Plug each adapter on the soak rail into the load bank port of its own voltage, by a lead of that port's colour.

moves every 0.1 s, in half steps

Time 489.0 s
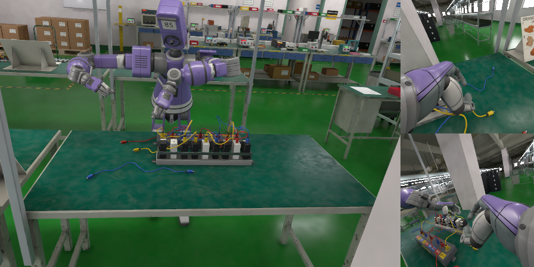C524 R403607598584554512530474408009t517530607i518564608m507543574r490540566e343588683 L451625574456590495489500599011t517472606i518434608m506457574r490460566e543571620

B458480500
B469485500
B481491500
B491496500
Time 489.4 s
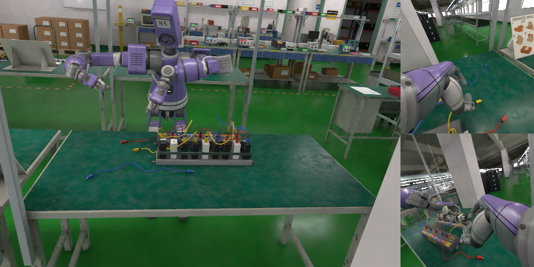C524 R396607610584554512530474408009t517530607i518564608m507543574r490540566e334588697 L444625585456590495489500599011t517472606i518434608m506457574r490460566e534571634

hold
hold
hold
hold
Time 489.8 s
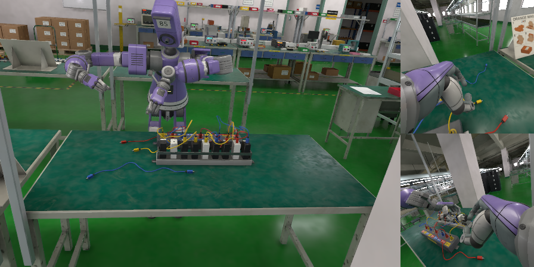C524 R396607609583554512530474408009t517530607i518564608m507543574r490540566e334588697 L444625584456590495489500599011t517472606i518434608m506457574r490460566e534571635

R498500501
hold
hold
L493514493
L485530484
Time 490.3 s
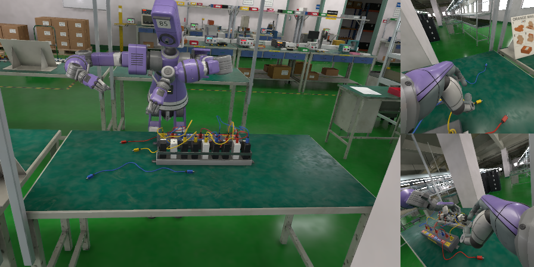C524 R396607609583554512530474408009t517530607i518564608m507543574r490540566e334588697 L444627584456590495489500599011t517472606i518434608m506457574r490460566e533571634

L480548477501500497500
L482564473
L485580477e473546489
L490590481e472552490
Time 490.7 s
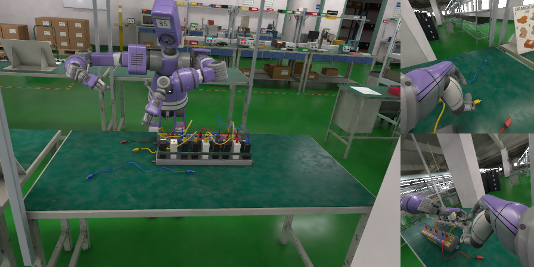C524 R396607609583554512530474408009t517530607i518564608m507543574r490540566e334588697 L440640579457590496489500599011t517472606i518434608m506457574r490460566e527580631

L492590484499500498500e477554494
L492584488e479554497
L493572493e480548499
L493558497e484538501
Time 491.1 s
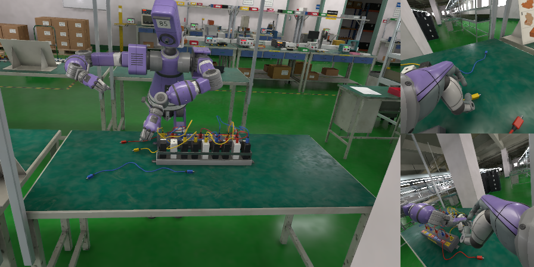C524 R396607609583554512530474408009t517530607i518564608m507543574r490540566e334588697 L438659576458591495489500599011t517472606i518434608m506457574r490460566e522591630

L494538499
L497524499
L500512500
L500502500
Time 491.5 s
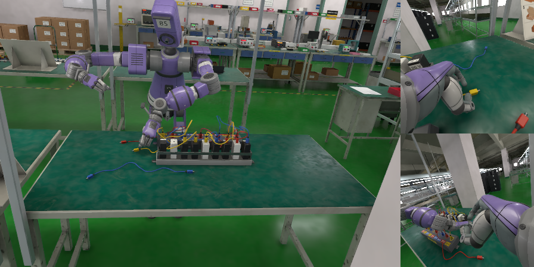C524 R396607609583554512530474408009t517530607i518564608m507543574r490540566e334588697 L437665576458590495489500599011t517472606i518434608m506457574r490460566e520596631

hold
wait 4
L497502499501498494500
L493504497501496487500
L488510493504496481500
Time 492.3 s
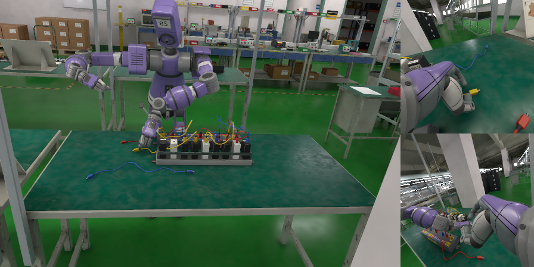C524 R396607609583554512530474408009t517530607i518564608m507543574r490540566e334588697 L437665576462592495488500599011t517472606i518434608m506457574r490460566e517595630

L487518492505494478500
L487528494502496482500
L489536495501498487500
L496528498e483526504
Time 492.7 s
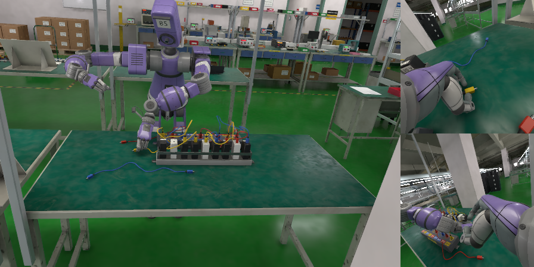C524 R396607609583554512530474408009t517530607i518564608m507543574r490540566e334588697 L435671574475597497485500599011t517472606i518434608m506457574r490460566e507597630

L497514499e498524504
L500506500
hold
hold
Lt500497500i500503500
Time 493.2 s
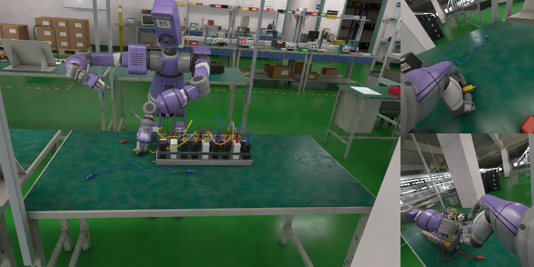C524 R396607609583554512530474408009t517530607i518564608m507543574r490540566e334588697 L434673574475597496485500599011t517472606i518434608m506457574r490460566e507600630

Lt500495500i500505500
Li501505500
Li501505500
Li501505500
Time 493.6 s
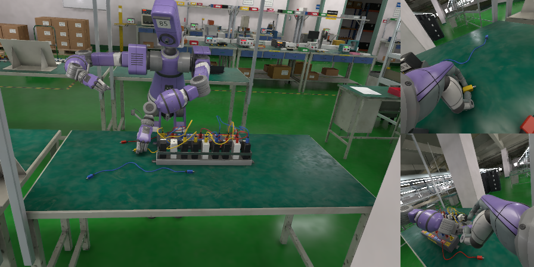C524 R396607609583554512530474408009t517530607i518564608m507543574r490540566e334588697 L434673574475597496485500599004t518467606i518439608m506457574r490460566e507600630

Lt500499500i500505500
Lt500498500
Lt500498498i500504497
Lt501491495i502510493m500500497r500500497
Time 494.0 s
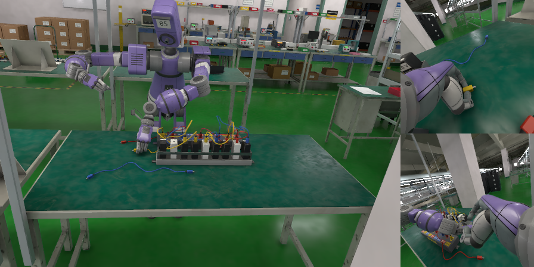C524 R396607609583554512530474408009t517530607i518564608m507543574r490540566e334588697 L434673574475597496485500599002t517466606i518442609m506457574r490460566e507600630

Lt502485491i503516489
Lt503484491i504516490m500500497r500500497
Lt503482491i504518489m500500497r500500497
Lm500500497r500500497e504512502
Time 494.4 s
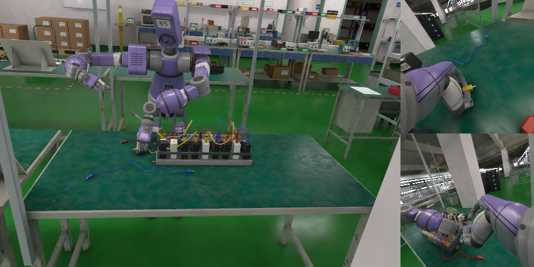C524 R396607609583554512530474408009t517530607i518564608m507543574r490540566e334588697 L434673574475597496485500599000t518465605i519444607m506457570r490460562e507600630

Lt502482490m500500497r500500497
Lm500500497r500500497e504514502
hold
Lm500500497r500499498
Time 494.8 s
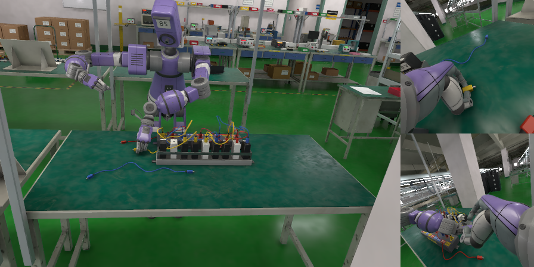C524 R396607609583554512530474408009t517530607i518564608m507543574r490540566e334589697 L434674574475597497485500599000t517465606i519444608m506457566r490460558e508603631

hold
hold
Lm500499498r500499499
hold
L500490500
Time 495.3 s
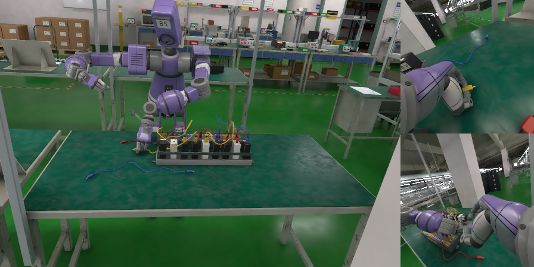C524 R396607609583554512530474408009t517530607i518564608m507543574r490540566e334589697 L434673574475597496485500599000t517465606i519444608m506456563r490458557e508603631

L497472499m500499500r499499499
L493450500
L491430501499502498500
L492408503497504495500e504442492
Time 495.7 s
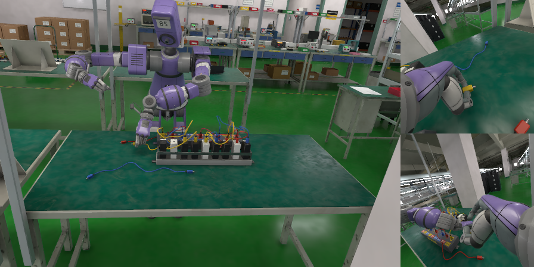C524 R396607609583554512530474408009t517530607i518564608m507543574r490540566e334589697 L433663574475597496485500599000t517465606i519444608m506455563r489457556e509598630

L496396505496506493500e507432493
L506394506495508492500e514432496
L519396507493508490500e523436499
L530400509490512485500e534434504
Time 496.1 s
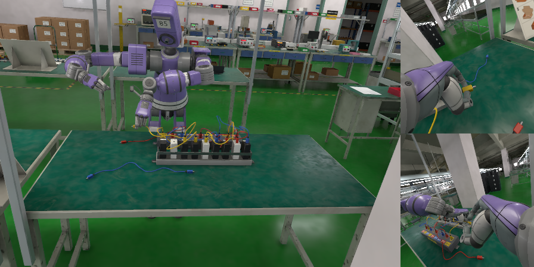C524 R396607609583554512530474408009t517530607i518564608m507543574r490540566e334588697 L435640575481598492491506599000t517465606i519444608m506455563r489457556e512582629

L539418515487518480500e539440508
L543430515485520477500e542440513
L545442514485522477500
L547450513482522476500
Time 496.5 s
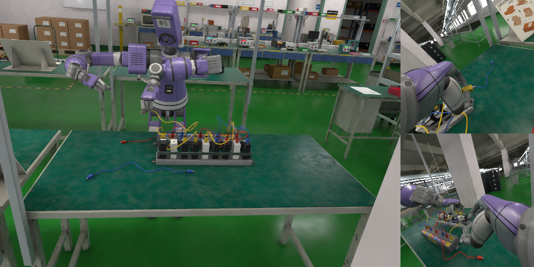C524 R396607609583554512530474408009t517530607i518564608m507543574r490540566e334588697 L445623578496598482508518598000t517465606i519444608m506455563r489457556e521570631

L548460514482522476500
L549462513484522475500
L550468515484522475500e544464524
L551470516484522475500e549466528
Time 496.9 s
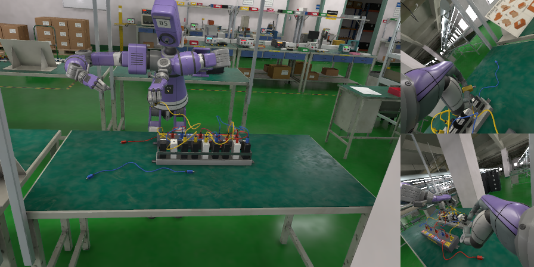C524 R396607609583554512530474408009t517530607i518564608m507543574r490540566e334588697 L456615581510594469528528592000t517465606i519444608m506455563r489457556e531562636

L554474517484522475500e550472529
L553478515482524476500e551478531
L550484515482524476500
L548488514484522475500
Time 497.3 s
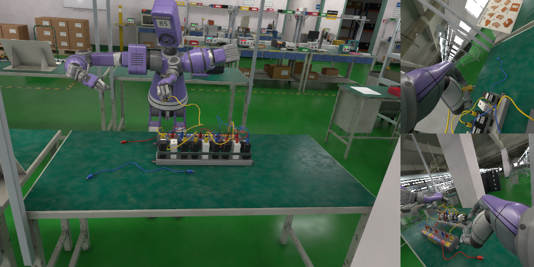C524 R396607609583554512530474408009t517530607i518564608m507543574r490540566e334588697 L468609584520586453550533580000t517465606i519444608m506455563r489457556e543557643

L548492514484522475500
L546494515482522476500
L549498516482522476500e546496537
L549502516484522475500
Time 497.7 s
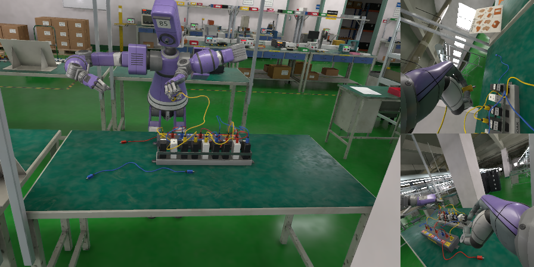C524 R396607609583554512530474408009t517530607i518564608m507543574r490540566e334588697 L479608586526574438568531566000t517465606i519444608m506455563r489457556e554556650

L550504518484522475500
L553508518484522475500
L555510519483522478500
L559516521483522478500t504482489i504516490
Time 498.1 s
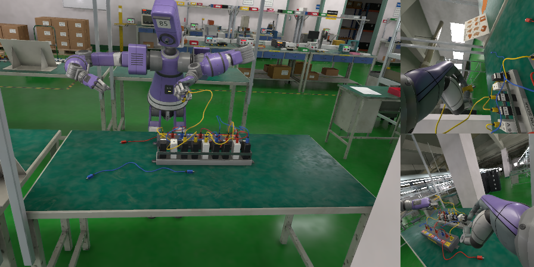C524 R396607609583554512530474408009t517530607i518564608m507543574r490540566e334588697 L490608590526560424584525549000t517465606i519444608m506455563r489457556e566560661

L563522523484522475500e566550571
L561526524484522475500
L560530523482522476500e554560582
L559538524482524476500e548568588
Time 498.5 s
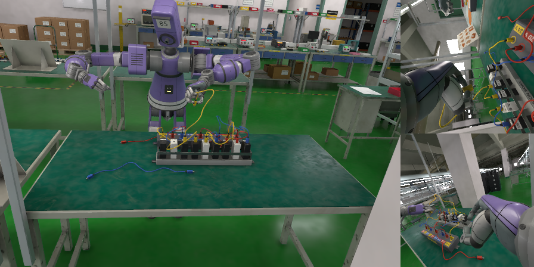C524 R396607609583554512530474408009t517530607i518564608m507543574r490540566e334589697 L504613595522544413594513531000t519465606i519444608m506455563r489457556e579572677

L557550525483522478500e535564590
L557568525485516481500e524560580
L549586523492510488500
L537594516497504495500
